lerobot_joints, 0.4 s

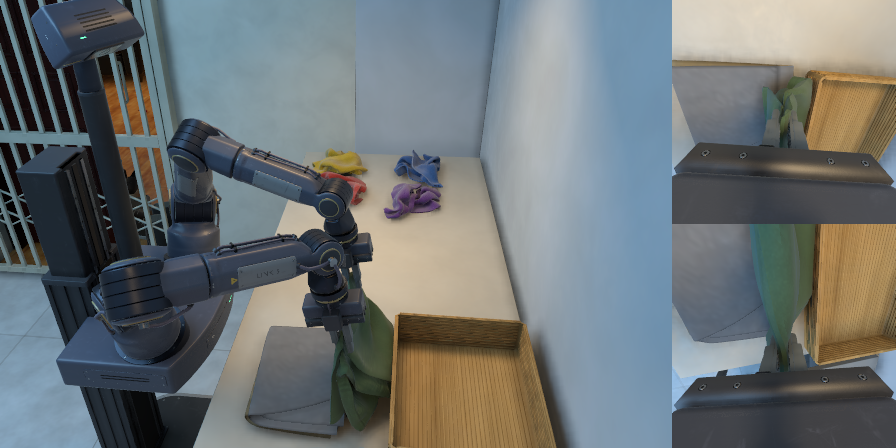R joints 41 38 66 96 -60 74 -52, 510 -237 198, 19 0 -98, 98 0 19, 10. L joints -68 61 -62 79 31 63 100, 511 -43 199, 19 1 -98, 98 1 19, 9. Torso joints 484. Base. Camera 597 -1047 973, -11 85 -52, 99 12 -1
{"right_j1.pos": 41.3, "right_j2.pos": 38.1, "right_j3.pos": 66.3, "right_j4.pos": 95.6, "right_j5.pos": -60.4, "right_j6.pos": 73.7, "right_j7.pos": -51.7, "right_grip.pos": 9, "left_j1.pos": -68.1, "left_j2.pos": 60.5, "left_j3.pos": -62.1, "left_j4.pos": 79.0, "left_j5.pos": 30.9, "left_j6.pos": 63.2, "left_j7.pos": 99.7, "left_grip.pos": 8, "t1.pos": 484.2, "forward.pos": 0.0, "left.pos": 0.0, "turn_left.pos": 0.0}

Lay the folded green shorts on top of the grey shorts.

{"right_j1.pos": 48.3, "right_j2.pos": 33.9, "right_j3.pos": 67.3, "right_j4.pos": 108.6, "right_j5.pos": -63.8, "right_j6.pos": 62.8, "right_j7.pos": -46.0, "right_grip.pos": 6, "left_j1.pos": -75.2, "left_j2.pos": 59.6, "left_j3.pos": -62.1, "left_j4.pos": 91.8, "left_j5.pos": 32.3, "left_j6.pos": 51.3, "left_j7.pos": 99.1, "left_grip.pos": 5, "t1.pos": 484.3, "forward.pos": 0.0, "left.pos": 0.0, "turn_left.pos": 0.0}
